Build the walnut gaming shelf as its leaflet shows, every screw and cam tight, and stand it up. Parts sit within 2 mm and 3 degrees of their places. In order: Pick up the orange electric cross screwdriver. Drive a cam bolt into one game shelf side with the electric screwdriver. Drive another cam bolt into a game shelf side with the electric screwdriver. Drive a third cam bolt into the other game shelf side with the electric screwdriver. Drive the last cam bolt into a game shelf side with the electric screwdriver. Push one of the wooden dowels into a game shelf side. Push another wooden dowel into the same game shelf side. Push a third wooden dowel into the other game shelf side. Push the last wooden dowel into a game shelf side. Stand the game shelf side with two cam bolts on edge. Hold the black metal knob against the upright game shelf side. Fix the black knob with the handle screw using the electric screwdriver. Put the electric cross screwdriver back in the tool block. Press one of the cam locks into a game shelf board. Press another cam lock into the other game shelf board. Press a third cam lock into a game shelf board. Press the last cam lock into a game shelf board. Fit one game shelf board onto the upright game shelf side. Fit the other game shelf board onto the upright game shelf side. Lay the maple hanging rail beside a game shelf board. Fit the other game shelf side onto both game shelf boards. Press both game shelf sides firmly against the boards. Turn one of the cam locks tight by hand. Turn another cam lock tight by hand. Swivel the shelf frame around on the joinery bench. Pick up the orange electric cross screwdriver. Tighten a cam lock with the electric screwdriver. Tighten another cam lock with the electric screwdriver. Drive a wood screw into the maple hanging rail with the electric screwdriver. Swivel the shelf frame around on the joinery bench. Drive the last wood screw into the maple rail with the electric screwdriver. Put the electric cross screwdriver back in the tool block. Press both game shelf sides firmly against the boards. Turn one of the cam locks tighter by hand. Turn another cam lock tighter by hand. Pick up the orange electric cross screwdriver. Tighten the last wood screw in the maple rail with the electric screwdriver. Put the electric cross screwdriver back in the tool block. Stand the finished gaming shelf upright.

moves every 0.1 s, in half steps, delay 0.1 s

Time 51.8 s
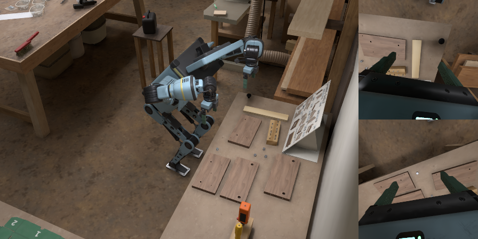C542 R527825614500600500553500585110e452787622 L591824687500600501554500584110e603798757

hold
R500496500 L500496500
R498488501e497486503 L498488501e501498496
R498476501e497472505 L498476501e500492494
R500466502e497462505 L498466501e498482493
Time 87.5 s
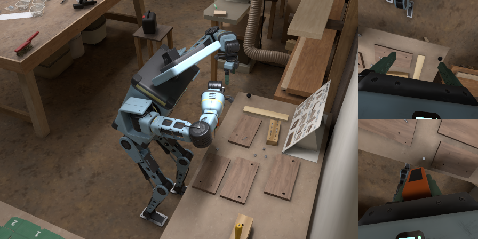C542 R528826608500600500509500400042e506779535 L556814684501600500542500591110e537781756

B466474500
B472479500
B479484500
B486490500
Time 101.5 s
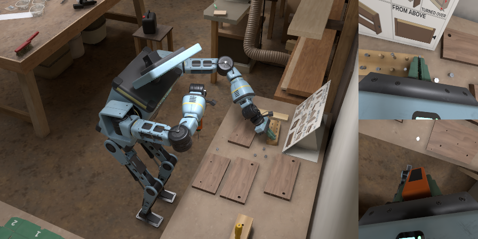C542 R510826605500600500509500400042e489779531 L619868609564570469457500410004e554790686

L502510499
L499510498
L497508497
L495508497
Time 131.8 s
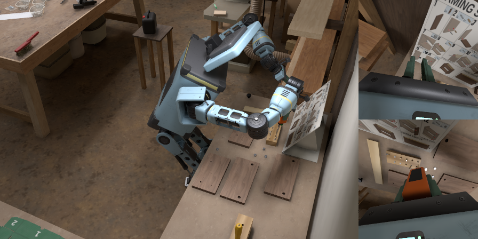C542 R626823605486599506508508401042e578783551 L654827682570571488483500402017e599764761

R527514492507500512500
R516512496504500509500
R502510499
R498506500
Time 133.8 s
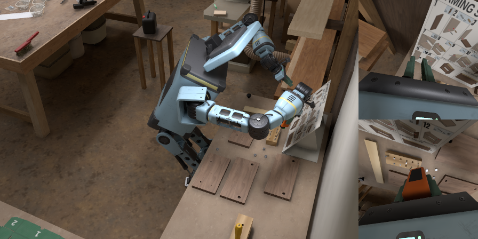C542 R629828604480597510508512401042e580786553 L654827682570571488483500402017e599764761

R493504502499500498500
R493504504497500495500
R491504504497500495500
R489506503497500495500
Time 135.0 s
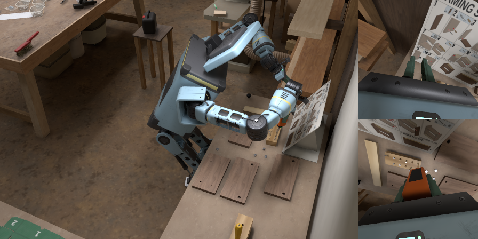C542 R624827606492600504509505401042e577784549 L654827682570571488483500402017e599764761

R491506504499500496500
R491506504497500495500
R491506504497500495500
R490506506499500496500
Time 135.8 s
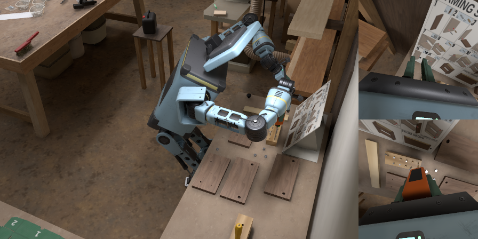C542 R620827608499600501509501400042e576783547 L654827682570571488483500402017e599764761

R498504501499500498500
hold
hold
hold
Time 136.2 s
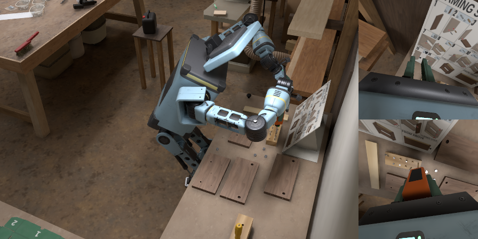C542 R620827609500600500509500400042e576783547 L654827682570571488483500402017e599764761

hold
hold
hold
R500498500
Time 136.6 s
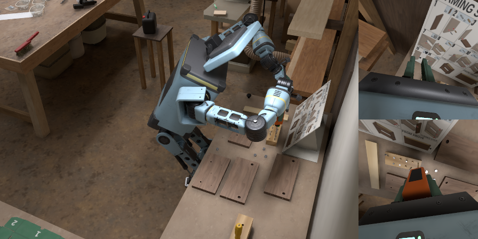C542 R620827609500600500509500400042e576783547 L654827682570571488483500402017e599764761

R500492500
R500480500
R498468500
R492452500e499472504
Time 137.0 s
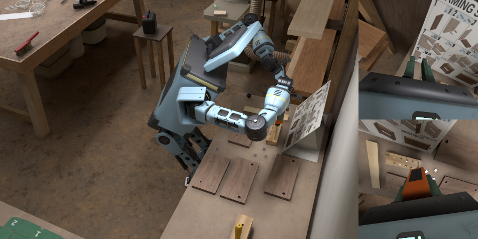C542 R620823609500600500509500400042e576782547 L654827682570571488483500402017e599764761

R481444503e494468499
R447470514e488480489
R410504523e483500477
R392520527e484504480
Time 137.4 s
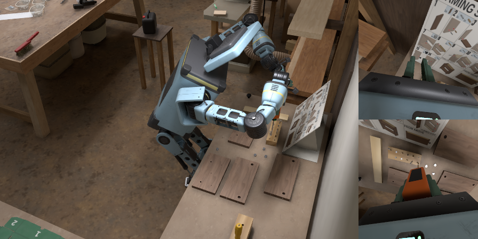C542 R612817611500600500509500400042e574777546 L654827682570571488483500402017e599764761

R390522526500500500500e489504487
R396522528e494502492
R405522524e498500500
R432516518
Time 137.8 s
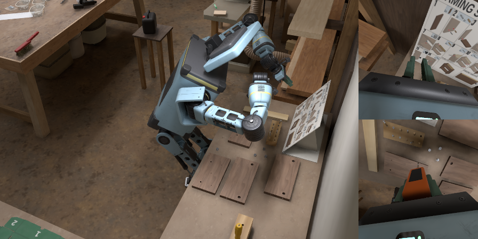C542 R586822617501600500509500400042e571778543 L654827682570571488483500402017e599764761

R456510512
R480504505
R493500502
hold
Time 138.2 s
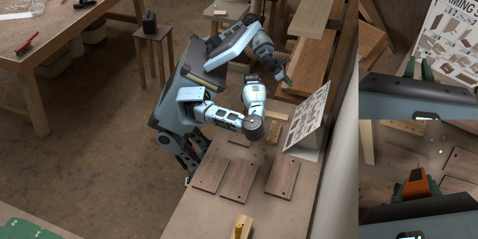C542 R580823619500600500509500400042e572778543 L654828682570571488483500402017e599764761

R500498500
hold
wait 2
R502506500
R504516501
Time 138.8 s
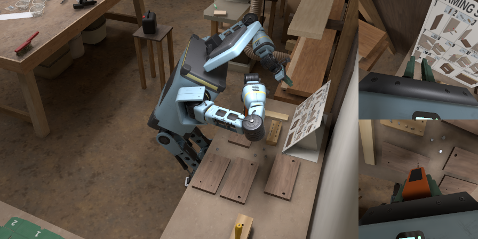C542 R580823619500600500509500400042e572778543 L654827682570571488483500402017e599764761

R505520503
R505520503
R502516500
R500510500
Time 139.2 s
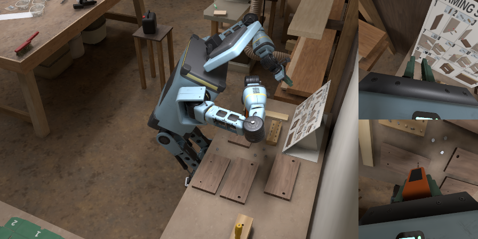C542 R581828619500600500509500400042e572781543 L654827682570571488483500402017e599764761

R500508500
R500508500500500500500
R498510500
hold
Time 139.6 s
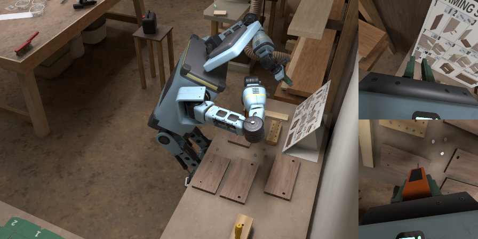C542 R582828619502600500509500400042e573781543 L654827682570571488483500402017e599764761

hold
hold
hold
hold
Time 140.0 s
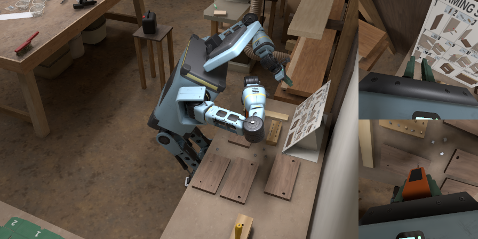C542 R581828619502600500509500400042e573781543 L654827682570571488483500402017e599764761

R498504501
R498500501
R498496500
R498490500
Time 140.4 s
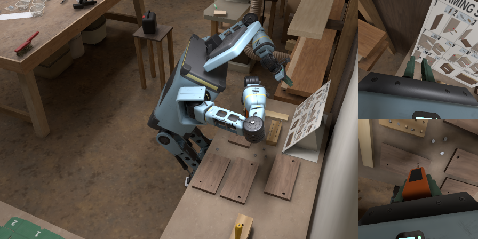C542 R581828619500600500509500400042e573782543 L654828682570571488483500402017e599764761

R500494500
R500502500
R500508500
R500508500
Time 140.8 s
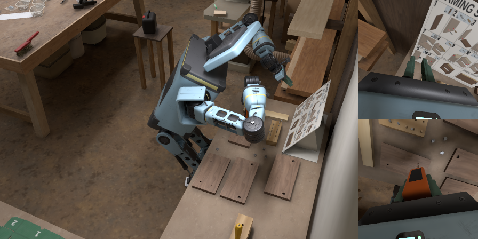C542 R581829619500600500509500400042e573782543 L654827682570571488483500402017e599764761

hold
R498504500
hold
R500504500
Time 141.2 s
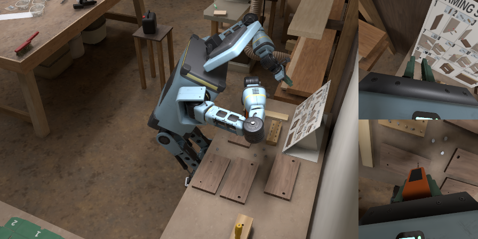C542 R581829619501600500509500400042e573782543 L654827682570571488483500402017e599764761

hold
hold
hold
hold
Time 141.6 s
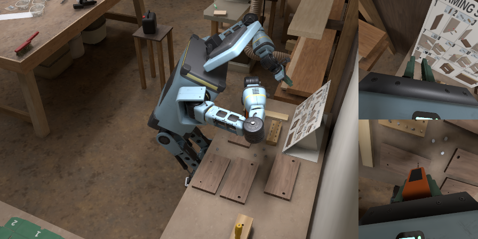C542 R581829619501600500509500400042e573782543 L654827682570571488483500402017e599764761

hold
hold
hold
R500510500
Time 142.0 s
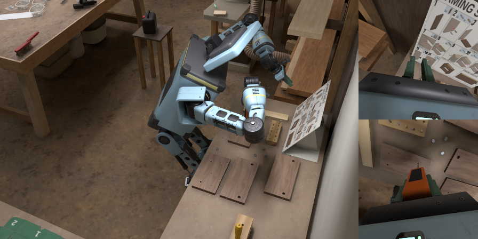C542 R581829619501600500509500400042e573782543 L654827682570571488483500402017e599764761

R500512500
R498514500
hold
hold
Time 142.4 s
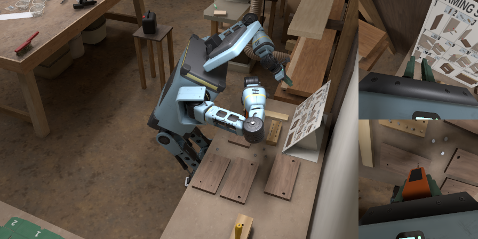C542 R581829619501600500509500400042e573782543 L654827682570571488483500402017e599764761

R500514498
R500514500
R500514500
hold
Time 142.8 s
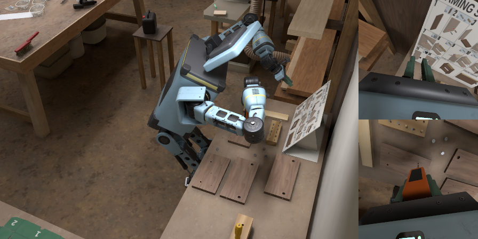C542 R581829619501600500510500400042e573782543 L654827682570571488483500402017e599764761

hold
hold
hold
R500512500
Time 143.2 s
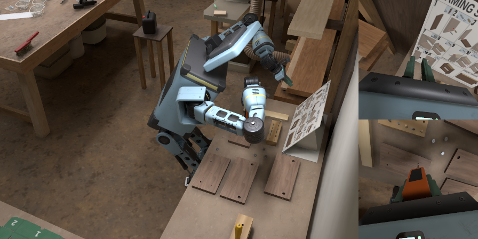C542 R581830619501600500510500400042e573783543 L654827682570571488483500402017e599764761

hold
hold
R500516500
R500520500
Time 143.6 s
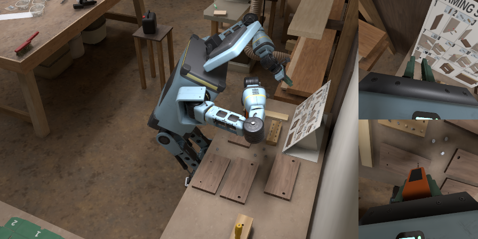C542 R581830619501600500510500400042e573783543 L654827682570571488483500402017e599764761

R500524500
R500526498
R500528498
R500528498
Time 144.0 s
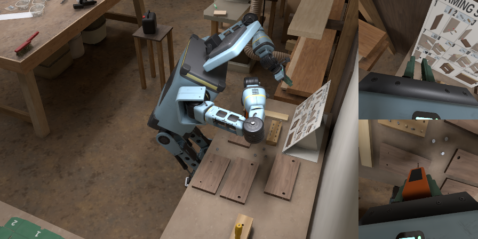C542 R581830619501600500510500401042e573783543 L654827682570571488483500402017e599764761

hold
hold
hold
hold
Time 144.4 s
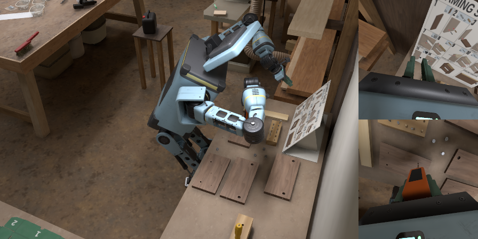C542 R581831619501600500510500401042e573783543 L654827682570571488483500402017e599764761

hold
hold
hold
hold
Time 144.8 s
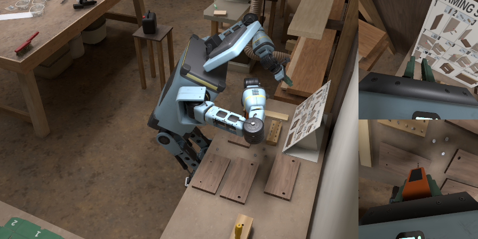C542 R581831619501600500511500401042e573784543 L654827682570571488483500402017e599764761

R500524500
R500526500
R500528498
hold
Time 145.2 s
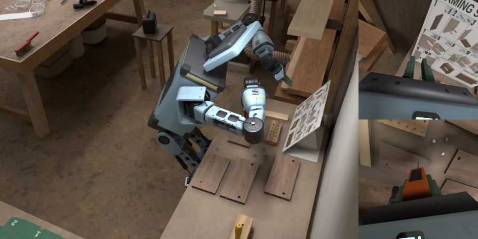C542 R581831620501600499511499401042e573784544 L654827682570571488483500402017e599764761

R500530498
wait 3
R500524498
R500516498
R500504498
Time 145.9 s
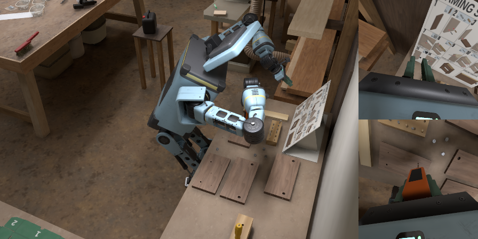C542 R581831619501600500512500401042e573784543 L654827682570571488483500402017e599764761

R500490500
R502466500
R514446501
R552456505
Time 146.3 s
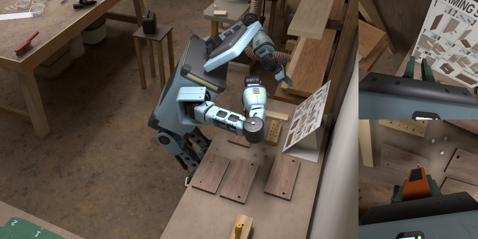C542 R582826619500600500509500400042e573782543 L654827682570571488483500402017e599764761

R593476509
R613488510e523500531
R619492509500500500500e526496537
R615492508500500500500e527496542
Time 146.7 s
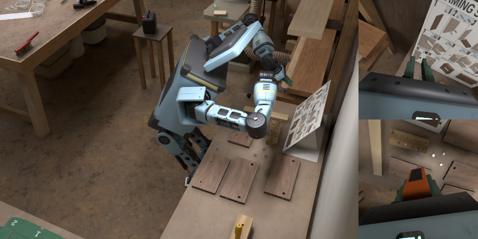C542 R605821621500600500509500400042e578780551 L654827682570571488483500402017e599764761

R605492510e526498544
R579494507e520498536
R549496504e513498524
R522498501e504496509
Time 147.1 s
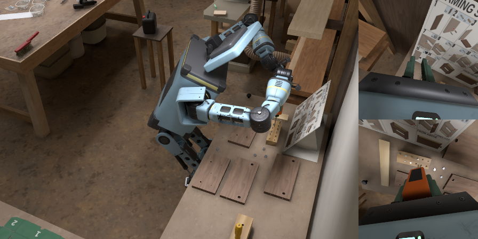C542 R622820622500600500509500400042e582780557 L654827682570571488483500402017e599764761

R506500501
hold
hold
hold
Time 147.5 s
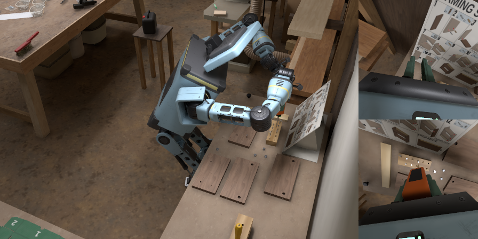C542 R624821622500600500509500400042e582779559 L654827682570571488483500402017e599764761

R506508500
R513516499
R510518500
R506514501
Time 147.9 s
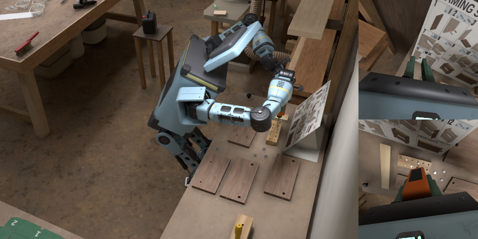C542 R626824622500600500509500400042e583781559 L654827682570571488483500402017e599764761

R500508500
hold
R500500500
R500504500
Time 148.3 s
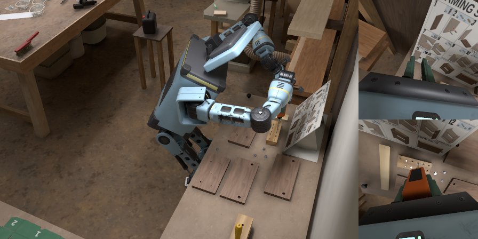C542 R626825622501600500509500400042e583782559 L654827682570571488483500402017e599764761

R500508500
R500508500
R500506500
hold
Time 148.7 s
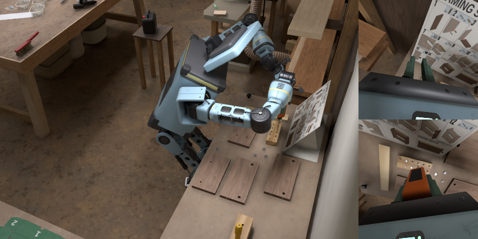C542 R626826622501600500509500400042e583782559 L654827682570571488483500402017e599764761

R500508500
hold
hold
hold
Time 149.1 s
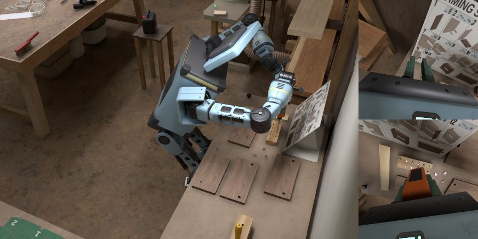C542 R626826622501600500509500400042e583782559 L654827682570571488483500402017e599764761

hold
hold
R500490500
R500484500
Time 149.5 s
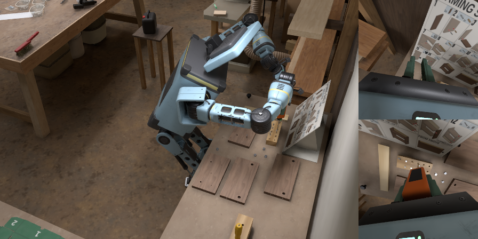C542 R626827622500600500509500400042e583783559 L654827682570571488483500402017e599764761

R500474500
R498466501
R492454508
R481450518
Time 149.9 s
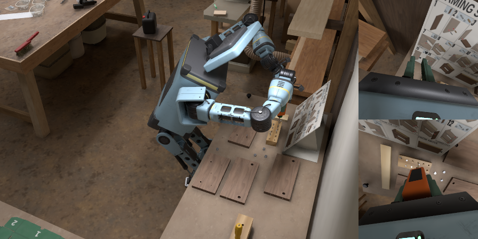C542 R626821622500600500509500400042e583781560 L654827682570571488483500402017e599764761

R458472543e504482516
R432504567e509492523
R420520581e514498534
R422522582e517502541
